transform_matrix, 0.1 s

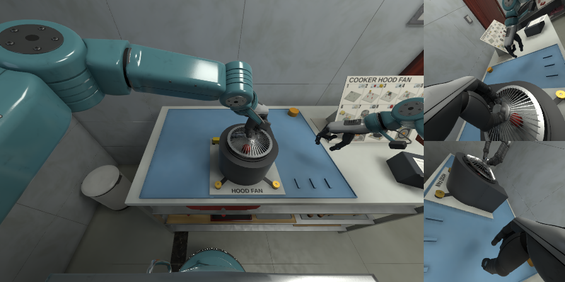R 512 -447 904, 0 0 -100, 63 78 0, 20, tips 15 22 124, 15 71 125, 6 43 74. L 490 -132 999, 1 0 -100, -70 71 -1, 15, tips 16 -31 124, 25 -61 125, 7 -61 125. Base. Head 0 49. Camera 157 0 1333, 66 0 -75, 0 -100 0
right matrix: -0.780 0.625 0.001 0.512 0.625 0.780 -0.002 -0.447 -0.002 0.000 -1.000 0.904; gripper: 0.020; thumb: 0.015 0.022 0.124; index: 0.015 0.071 0.125; middle: 0.006 0.043 0.074
left matrix: -0.713 -0.701 0.012 0.490 -0.701 0.714 0.000 -0.132 -0.009 -0.008 -1.000 0.999; gripper: 0.015; thumb: 0.016 -0.031 0.124; index: 0.025 -0.061 0.125; middle: 0.007 -0.061 0.125
base: 0.000 0.000 0.000
head: 0.000 0.851

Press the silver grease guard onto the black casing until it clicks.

right matrix: -0.781 0.625 0.001 0.512 0.625 0.781 -0.002 -0.447 -0.002 0.000 -1.000 0.905; middle: 0.006 0.044 0.073
left matrix: -0.713 -0.700 0.027 0.489 -0.700 0.714 0.009 -0.130 -0.025 -0.013 -1.000 0.994; gripper: 0.001; thumb: 0.018 -0.056 0.114; index: 0.022 -0.049 0.120; middle: 0.006 -0.048 0.119
head: -0.003 0.852
